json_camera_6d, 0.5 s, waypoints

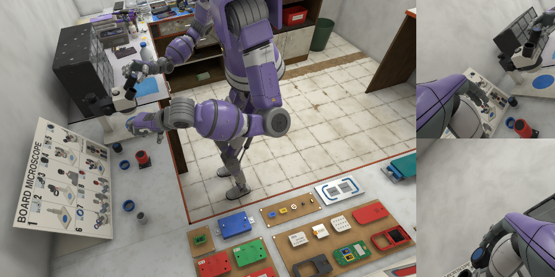R -325 -262 1020, -17 79 -58, -82 -44 -36, 35, tips 16 19 125, 23 70 126, 7 69 125, -10 43 56. L -207 -11 805, -24 57 79, 91 41 -2, 72, tips 15 -2 124, 24 -88 125, 6 -91 125, -10 -40 66. Base. Camera 1584, -8 -64 -77
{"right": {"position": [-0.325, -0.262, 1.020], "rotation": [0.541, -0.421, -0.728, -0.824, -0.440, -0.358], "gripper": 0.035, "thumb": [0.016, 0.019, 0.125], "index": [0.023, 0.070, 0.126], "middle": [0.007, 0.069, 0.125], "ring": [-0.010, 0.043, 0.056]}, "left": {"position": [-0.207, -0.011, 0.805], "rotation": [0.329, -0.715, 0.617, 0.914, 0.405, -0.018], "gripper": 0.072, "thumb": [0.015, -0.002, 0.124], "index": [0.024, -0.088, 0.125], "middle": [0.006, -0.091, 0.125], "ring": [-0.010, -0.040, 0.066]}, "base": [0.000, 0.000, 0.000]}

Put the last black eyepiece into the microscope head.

{"right": {"position": [-0.312, -0.286, 1.010], "rotation": [0.554, -0.385, -0.738, -0.816, -0.425, -0.391], "gripper": 0.053, "thumb": [0.015, 0.013, 0.125], "index": [0.024, 0.081, 0.126], "middle": [0.007, 0.081, 0.125], "ring": [-0.010, 0.040, 0.064]}, "left": {"position": [-0.273, -0.004, 0.861], "rotation": [0.361, -0.644, 0.674, 0.904, 0.420, -0.082], "gripper": 0.060, "thumb": [0.015, -0.011, 0.124], "index": [0.024, -0.083, 0.125], "middle": [0.006, -0.085, 0.125], "ring": [-0.010, -0.040, 0.066]}, "base": [0.000, 0.000, 0.000]}
